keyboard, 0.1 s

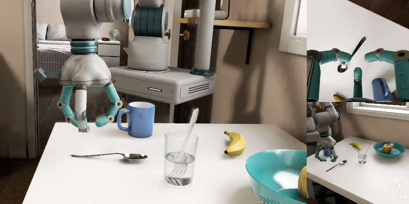R -142 263 784, 7 100 -1, 0 1 100, 37, tips 0 -28 160, 24 14 161, -24 14 161. Camera 337, 1 23 97, 100 -6 0

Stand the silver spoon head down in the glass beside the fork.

> a1 f2 w1 e1
